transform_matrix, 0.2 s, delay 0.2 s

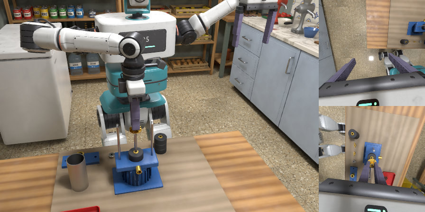R 483 -141 252, 0 0 -100, 99 -15 0, 17. L 380 347 448, 0 0 -100, 0 -100 0, 128. Base. Camera 1165 -334 732, -80 32 -50, 36 93 2
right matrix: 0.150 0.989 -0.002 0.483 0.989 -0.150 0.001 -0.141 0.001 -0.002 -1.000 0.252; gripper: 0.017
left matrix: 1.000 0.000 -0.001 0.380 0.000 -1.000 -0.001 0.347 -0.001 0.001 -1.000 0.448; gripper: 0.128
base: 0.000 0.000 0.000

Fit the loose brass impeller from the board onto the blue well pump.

right matrix: 0.150 0.989 -0.001 0.482 0.989 -0.150 0.002 -0.141 0.002 -0.001 -1.000 0.234; gripper: 0.000
